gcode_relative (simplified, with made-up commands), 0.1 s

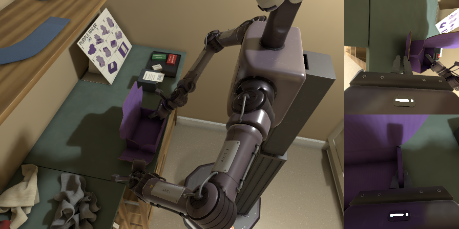R 489 -62 829, 67 5 -74, 4 -100 -4, 9. L 452 267 869, 41 -64 -65, 5 -69 72, 7. Base. Camera 186 756 1823, 15 -64 -75, -96 -27 4

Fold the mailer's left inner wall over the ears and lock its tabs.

T1 G91 G1 X0.0 Y0.0 Z0.0 A-0.3 B0.0 C0.0 S5.5
T2 G91 G1 X3.1 Y-15.0 Z4.0 A-1.7 B-2.7 C3.1 S40.0
